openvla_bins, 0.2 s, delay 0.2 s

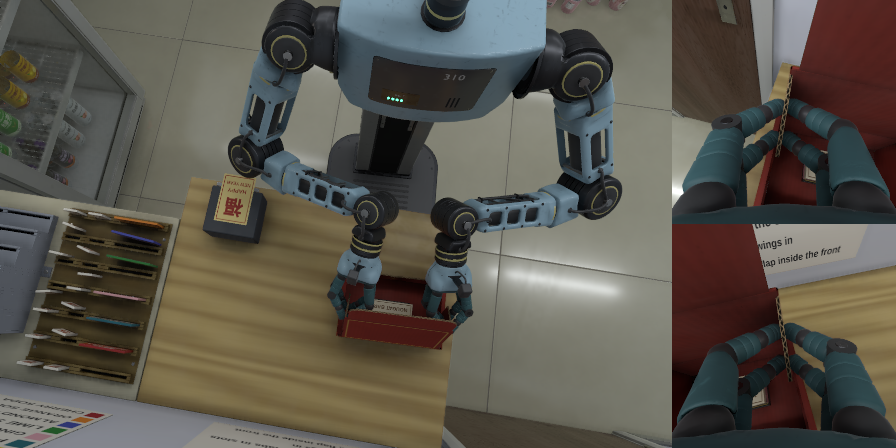R 24 175 907, -23 91 34, -94 -30 16, 0, tips 18 -8 129, 19 6 130, -19 11 130, -19 -4 129. L 220 198 899, 1 94 33, -99 4 -9, 0, tips 19 8 130, 19 -6 130, -19 -11 130, -19 3 129. Base. Camera 1919, 0 -22 -98

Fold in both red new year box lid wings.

132 133 135 104 126 128 0 128 128 128 128 128 128 128 129 128 128 128 128 131 132 135 103 124 128 0 128 128 128 128 128 128 128 128 128 128 128 128 128 128 128
